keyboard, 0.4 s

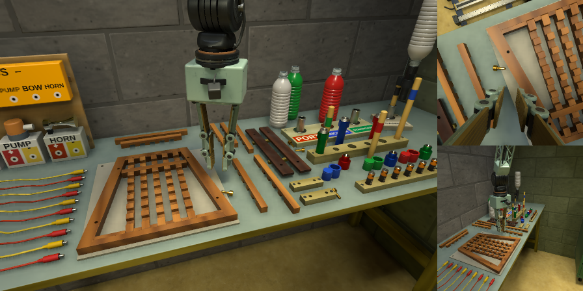R -7 356 548, -1 100 0, -98 -1 21, 26. Base. Camera 429, -1 50 87, 100 2 0

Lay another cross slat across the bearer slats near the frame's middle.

> d48 f2 s9 q16
